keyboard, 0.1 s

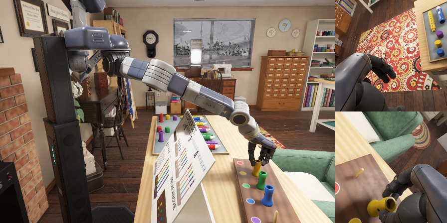R 348 416 697, 0 100 -4, 96 1 26, 20, tips 15 26 125, 25 61 126, 7 62 126, -10 43 56, -22 42 51. L -292 165 1486, 0 100 0, -91 0 -42, 49, tips 15 -15 124, 24 -79 125, 6 -79 125, -10 -40 66, -22 -39 59. Base. Camera 496, 0 29 96, 100 1 0

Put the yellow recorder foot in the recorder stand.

R> r1 z5 thumb 0 -2 0 index 0 2 0 middle 0 2 0
